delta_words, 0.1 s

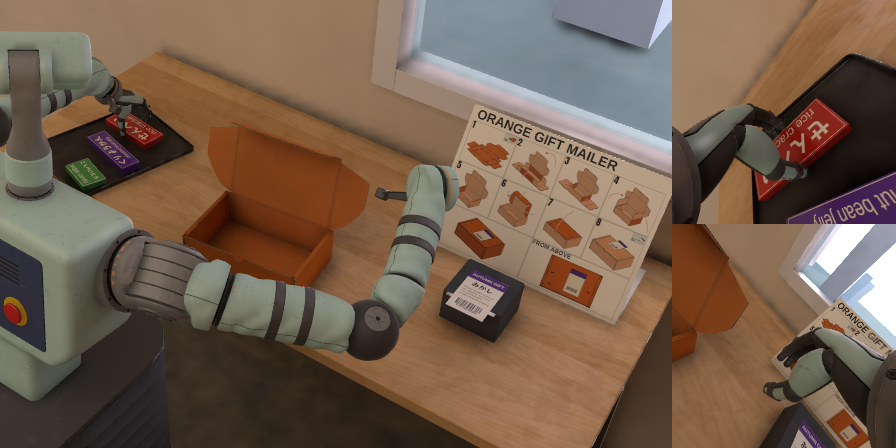R 210 1137 1352, -14 98 11, 28 -7 96, 35, tips 12 16 104, 17 63 105, 3 63 106. L -389 1304 1833, 0 100 0, -64 0 -77, 51, tips 12 -7 105, 18 -70 105, 3 -71 105. Base. Camera 1323, 4 65 76, 100 -6 0

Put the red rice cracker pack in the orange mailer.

R right 0 open 1t500500500i500500500m500500500 L right 0 close 15t503466492i499524495m500513498 B500500500
